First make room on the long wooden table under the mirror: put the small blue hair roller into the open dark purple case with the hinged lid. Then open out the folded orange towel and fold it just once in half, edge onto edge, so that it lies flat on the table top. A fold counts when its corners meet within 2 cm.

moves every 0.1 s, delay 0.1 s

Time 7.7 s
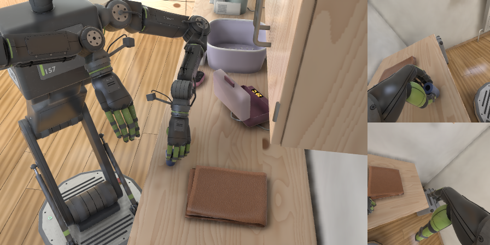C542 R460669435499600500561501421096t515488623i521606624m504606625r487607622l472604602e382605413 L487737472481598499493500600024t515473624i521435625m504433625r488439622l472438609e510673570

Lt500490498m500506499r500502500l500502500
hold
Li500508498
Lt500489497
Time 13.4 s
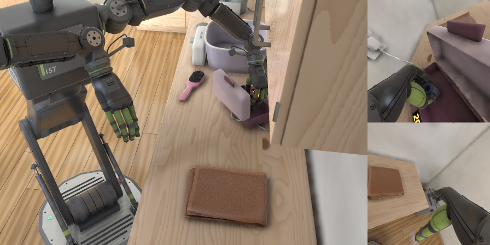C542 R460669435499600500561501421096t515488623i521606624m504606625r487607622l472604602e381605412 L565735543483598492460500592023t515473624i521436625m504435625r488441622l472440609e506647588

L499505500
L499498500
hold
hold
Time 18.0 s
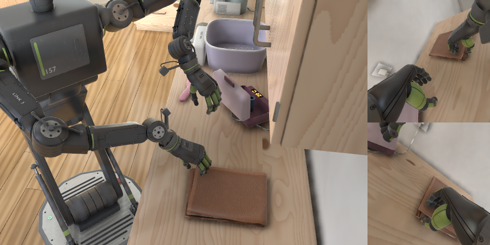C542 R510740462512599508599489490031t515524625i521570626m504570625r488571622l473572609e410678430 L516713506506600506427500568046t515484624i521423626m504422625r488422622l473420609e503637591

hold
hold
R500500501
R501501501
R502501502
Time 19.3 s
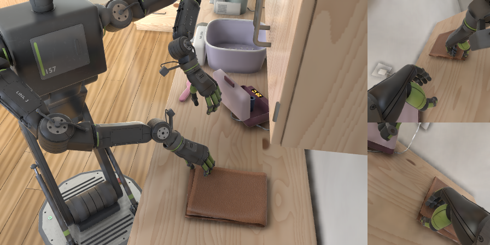C542 R513742463511599508599490490031t515524625i521570626m504570625r488571622l473572609e413678435 L516714506506600507427500568046t515484624i521423626m504422625r488422622l473420609e503637591

R498503500
R498503500
R499504500
R499504500
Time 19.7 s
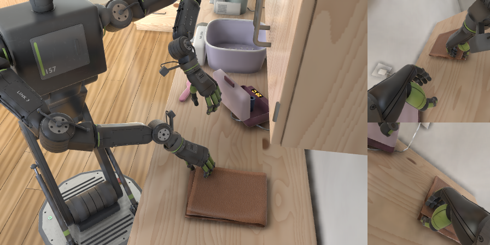C542 R513744463511599508599490490030t515524624i521569626m504570625r488571622l473572609e413679435 L516714506506600507427500568046t515484624i521423626m504422625r488422622l473420609e503637591

R498497500
Rt500499500
hold
hold
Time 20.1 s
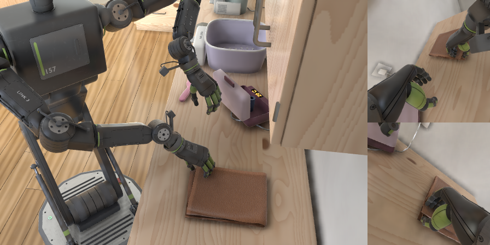C542 R513743463511599508599490490030t515524624i521569626m504570625r488571622l473572609e413679435 L516714506506600506427500568046t515484624i521423626m504422625r488422622l473420609e503637591

hold
hold
R499498500m500499500
R499497500
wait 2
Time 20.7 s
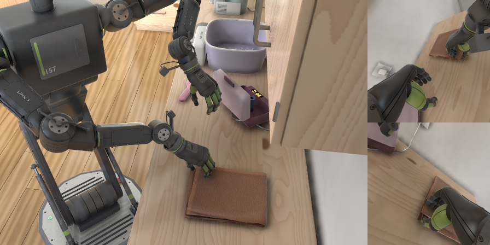C542 R513743463511599508599490490031t515524624i521569625m504570625r488571622l473572609e413679435 L516714506506600506427500568046t515484624i521423626m504422625r488422622l473420609e503637591

hold
R500498500500500502500t500505500i500495500m500495500r500495500l500490500
R501498500500500504500
R502498500501500506500t500505500i500494500m500495500r500495500l500495500
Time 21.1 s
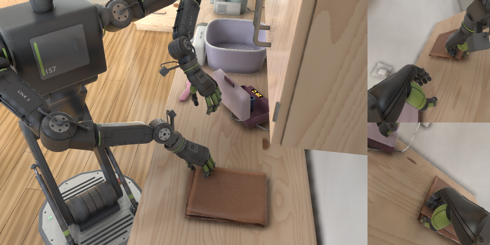C542 R513743463509599508599492490027t515525624i521567626m504568626r488568622l472568609e414678436 L516714506506600507427500568046t515484624i521423626m504422625r488422622l473420609e503637591

R502498500501500506500t500505500i500494500m500494500r500494500l500497500
R502498500501500505500t500504500r500494500
R502498500500500505500t500505500m500496500
R502498500500500506500t500503499i500497499m500498499r500493500l500494500
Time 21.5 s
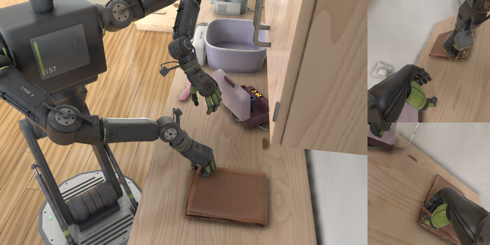C542 R515743463500600509599501490015t515531625i521561626m504562626r488562622l472563609e418676440 L516714506506600507427500568046t515484624i521423626m504422625r488422622l473420609e503637591

R501498500501500505500t501507498i500495499m500497499r500493500l500494500
Rt501511497i500493498m500496499
hold
Rl501499500
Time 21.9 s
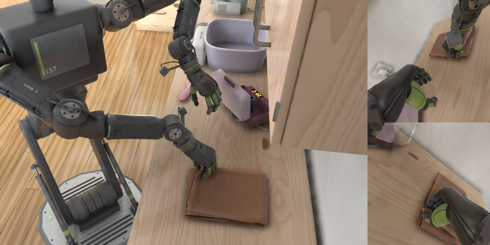C542 R515743463494599509599507490004t516538623i521556625m504558625r488555622l472557609e421674444 L516714506506600506427500568046t515484624i521423626m504422625r488422622l473420609e503637591

Rt500503499r500498500l500498500
Rt500501500i500498500
Rt499500500
Rt500499500i500499500
R498499501r500499500l501499500
hold
Rt500500501
R498498501
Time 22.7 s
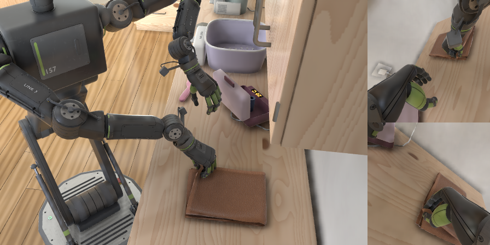C542 R515743463495599509599506490005t515536624i521556625m504557625r487552622l473554609e421674444 L516714506506600506427500568046t515484624i521423626m504422625r488422622l473420609e503637591

Rt500499500
Rt500502499i500499500r500499499l500499500 Lt500495500i500505500m500505500r500505500l500506500
Rt500508497i499495499m500498500
Rt501516495i499491497m500496499 Li500505500m500505500r500506500l500506500
Rt502521492i499489496m500494498 Lt500496500i500504500m500504500r500504500
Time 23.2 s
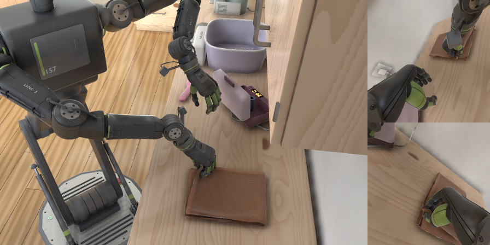C542 R515743463495599509599506490003t515537623i521555625m504556625r487551621l473553609e421674444 L516714506506600506427500568038t515480624i521427626m504427625r488426622l473425609e503637591

Ri499489496 Lt500498500i500502500m500501500
Rt502519492r500499500 Lt501491499i500505499m500503499
Rt502519492i499488495m500495498l500499500 Lt500498500i500502500m500501500
Lt500491498i500506499m500504499
R498498499t503520492r500499500 L498499499t499503500i500498500m500500501
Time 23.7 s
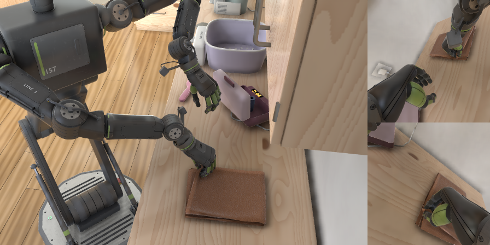C542 R515742463495599509599506490000t515539623i520555625m504554624r487551621l473553609e421674444 L516714506506600507427500568028t516473624i521432625m504430625r488429622l473427609e503637591

R499493495499500498500i500487495 L496503492499498500500i500498500
R500486488499500496500 L494507483498496500500t500505501
R501478481499500494500l500499500 L492513474498495499500m500499500
R502472477500500493500 L490516467497493499500
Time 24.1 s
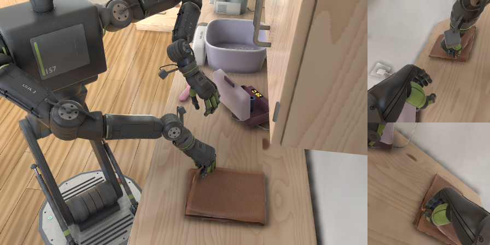C542 R516740461497600508599503490000t515540623i521555625m503554624r487550621l473552609e420673441 L514715503505600505425501566030t515475624i521431625m504430626r488430622l473427609e505643589

R502468475500500494500m501495498 L488518464496492499500
R501467475499500496500r500499500 L488518463496492499500
R501469473499501497500 L488519464496493499500
R502473470499503497500 L489518464496493499500
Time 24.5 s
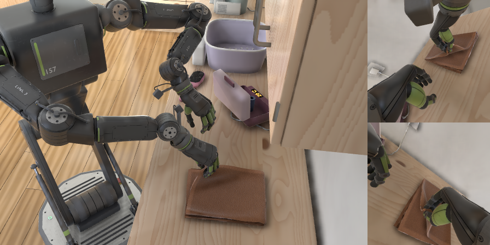C542 R517728450506600508599495490000t515540623i521555625m504554624r487549621l473551609e416668432 L511723487506600501418504557031t515476624i521431625m504430626r488430622l473427609e511666574

R504481467497506497500 L489518465497493499500
R505490464496509497500 L490518466497494499500
R506497464496511497500 L492518470498496499500
R505501466495511498500 L494517475499498499500e494517473
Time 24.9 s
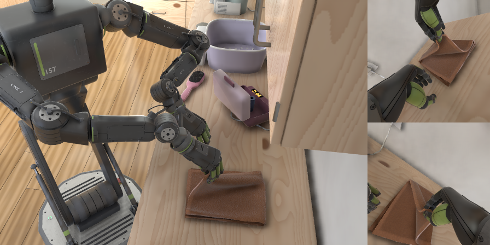C542 R520720435510599503598490482000t515540623i521555625m504554625r487549621l473551609e415663429 L507732472507600497413508548031t515476624i521431625m504430626r488430622l473427609e509684558

R504501473496509499500 L495514479
R503501480497507499500 L496511484
R501500490498504499500 L497506491
hold
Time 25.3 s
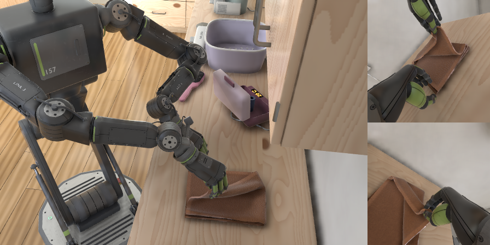C542 R523721423512599497594487469000t515540623i521555625m504554625r487549621l473551609e418663432 L505739462508600496412509546031t515476624i521431625m504430626r488430622l473427609e506690548

hold
L499499501
hold
hold
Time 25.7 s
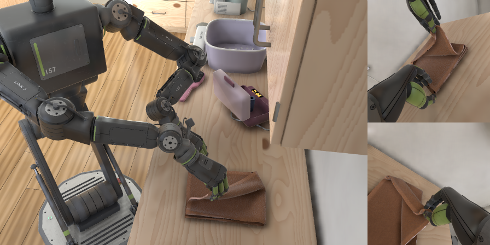C542 R523721422513599496594487468000t515540623i521555625m504554625r487549621l473551609e418663432 L505740462508600496412509546031t515476624i521431625m504430626r488430622l473427609e506691547

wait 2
L499499499
L499501497
L499502496
L499502497
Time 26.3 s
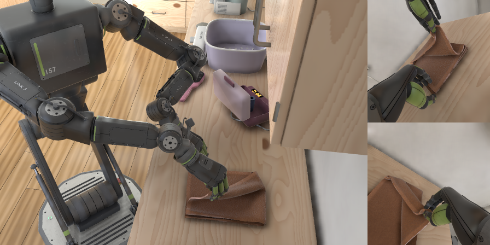C542 R523721422513599496594487468000t515540623i521555625m504554625r487549621l473551609e418663432 L505740461508600496412509546031t515476624i521431625m504430626r488430622l473427609e506691547

L500501497
L499501497
L499501497
L499502497
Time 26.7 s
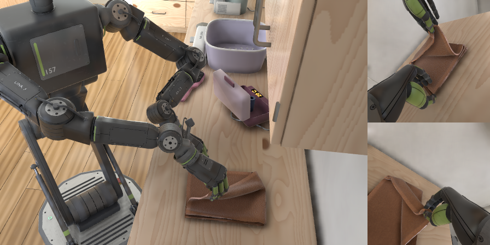C542 R523721422513599496594487468000t515540623i521555625m504554625r487549621l473551609e418663432 L505741459508600496412509547031t515476624i521431625m504430626r488430622l473427609e505692546

L500502497
L499503499
L499503500
L499503501
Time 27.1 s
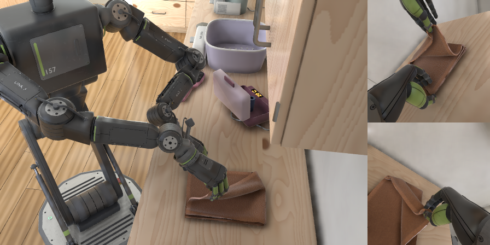C542 R523721422513599496594487468000t515540623i521555625m504554625r487549621l473551609e418663432 L505743458508600496412509546031t515476624i521431625m504430626r488430622l473427609e505692545

L499503501
L499504500
L498504500
L498504501
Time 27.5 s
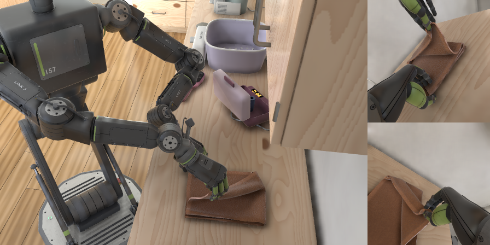C542 R523721422513599496594487468000t515540623i521555625m504554625r487549621l473551609e418663432 L505745458508600496412509546031t515476624i521431625m504430625r488430622l473427609e504693545

L499498500
Lm501500500
hold
hold
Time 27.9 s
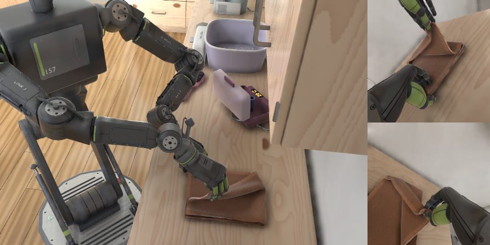C542 R523721422513599496594487468000t515540623i521555625m504554625r487549621l473551609e418663432 L505745458508600496412509546031t515476624i521431625m504430625r488430622l473427609e504693545

Li500499501
hold
L498498501
L498497501
Lm499501500
L499498500
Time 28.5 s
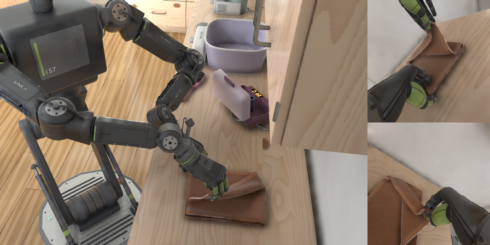C542 R523721422513599496594487468000t515540623i521555625m504554625r487549621l473551609e418663432 L505744458508600496412509546032t515476624i521430626m505430625r488430622l473427609e504693545

hold
Li500499499
hold
L500499500500499501500t500490500i500506499m500505500r500506500l500511500
L501498499501499503500i500510500
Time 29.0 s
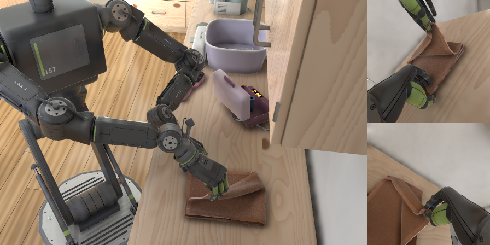C542 R523721422513599496594487468000t515540623i521555625m504554625r487549621l473551609e418663432 L505744458508600496412509546031t515476624i521430625m504430625r488430622l473427609e504693545

L501498498502500505500t500496500m500505500r500506500l500505500
L501498498503501505500t500497500i500504500m500505500r500506500l500503500
L502498499503500505500t500498500i500503500m500505500
L502498499503500505500m500501499r500506500l500504500
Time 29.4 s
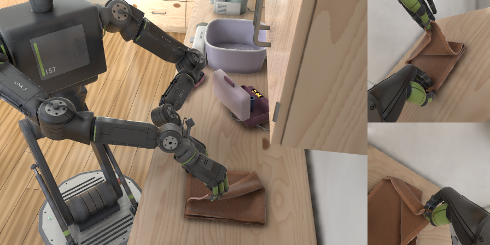C542 R523721422513599496594487468000t515540623i521555625m504554625r487549621l473551609e418663432 L506744458501600499411501546016t515469624i521439625m504436626r488438622l472436609e505692544

L502498499503500505500t500493498i500504499m501502499r500505500l500504500
L502498499503500505500t501489497i500507498m501503499r500505500l500504500
L501498499502500504500
hold
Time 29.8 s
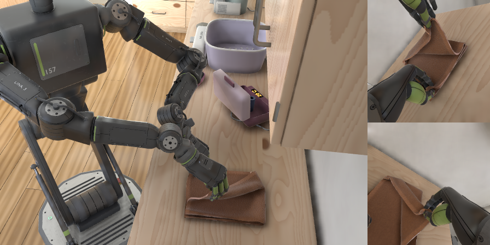C542 R523721422513599496594487468000t515540623i521555625m504554625r487549621l473551609e418663432 L507744457493600504412492546006t516461623i521443625m504440625r487444622l472441609e506691543

Li499504499l500502500
Lt500497499r500501500
Lt500498500i499503500
Lt499500500i500502500
Ll500501500
L499500501t499500500r500501500
hold
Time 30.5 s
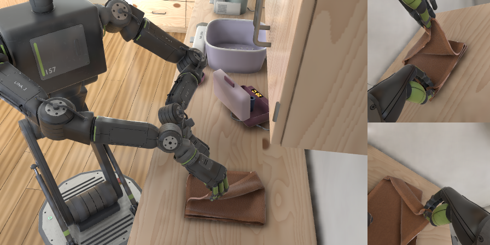C542 R523721422513599496594487468000t515540623i521555625m504554625r487549621l473551609e418663432 L507743457492600504412492546006t515462623i521443625m505441625r488446622l472444609e506691542

Lt500501501i500501500
Lm499500501
Ll501501500
Lt500498499i500502499m500501500r500501500
Lt501491497i500506498m500503499r500502500l500502500
Lt502483494i499510497m500505498
Lt502478491i499512495m500506497
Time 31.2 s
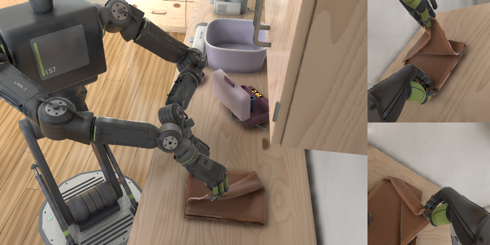C542 R523721422513599496594487468000t515540623i521555625m504554625r487549621l473551609e418663432 L507744457492600504412492546006t515463624i521444625m504441625r488447622l473445609e506691543

Lm500505498
Li499512495
L499498500
L499489501499500498500
L500478502498500496500
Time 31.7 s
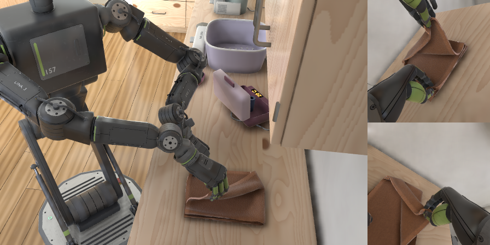C542 R523721422513599496594487468000t515540623i521555625m504554625r487549621l473551609e418663432 L507744457492600504412492546001t515460623i520444625m504445624r488448622l472446609e506691543

L501473503498500495500
L501474503498500495500t503481492
L500483501
L499493500
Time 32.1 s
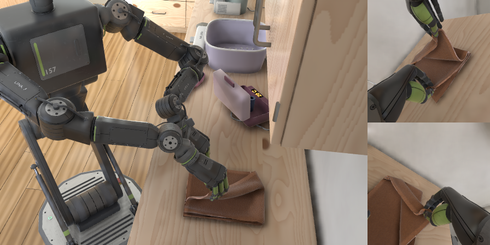C542 R523721422513599496594487468000t515540623i521555625m504554625r487549621l473551609e418663432 L508734458499600501411499546001t515460623i520444625m504445624r488448622l472446609e508688544

hold
hold
hold
L498507500501500502500
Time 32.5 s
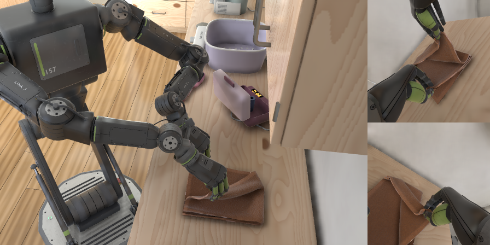C542 R523721422513599496594487468000t515540623i521555625m504554625r487549621l473551609e418663432 L508733458499600501411499546000t515460623i520443625m504445624r488448622l472446609e508688544

L497516499502500503500e499502498
L497520498502500504500
L497519497502500504500
L497515498501500503500
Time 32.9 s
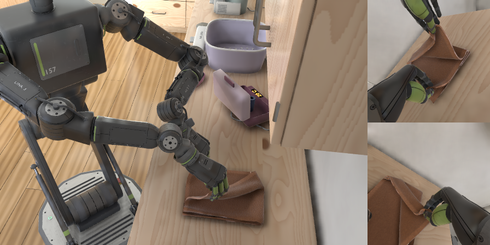C542 R523721422513599496594487468000t515540623i521555625m504554625r487549621l473551609e418663432 L508740458494600503412494546000t515460623i520444625m504445624r488448622l472446609e507689543

L498510500
Li500513495
hold
L499499500m501503499
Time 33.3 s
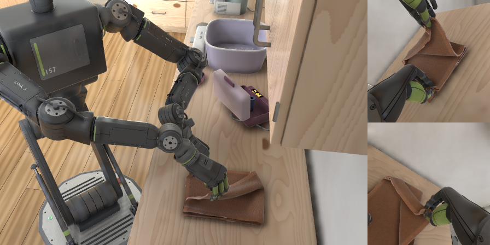C542 R523721422513599496594487468000t515540623i521555625m504554625r487549621l473551609e418663432 L507744458493600504412492546000t515460623i521444625m504445624r488448622l472446609e506691543

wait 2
L497499501500500499500t502489495i500507497m500499500r500496500l500496501
L496499501499500498500t500504500i500495500m500491501r500489500l499491501
L496499502498500497500t500515501i500488500m500486501r500485500l500484500
L496499502498500497500t500517501i500486500m500486501r500489499
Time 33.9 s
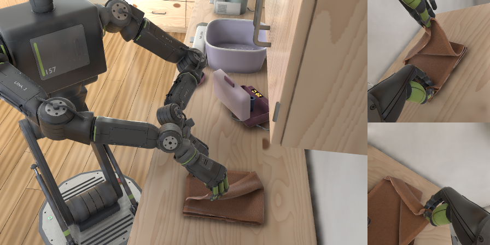C542 R523721422513599496594487468000t515540623i521555625m504554625r487549621l473551609e418663432 L507744458495600503412494546005t515461623i521442625m504440624r488442622l472441610e506691543

L497499502499500497500t500515501i500487500r500491500l501491499
L497499502499500497500t500506500i500491500m499494501l501495500
L496499501498500497500r500496500
L496499501498500497500t500499500m500499500
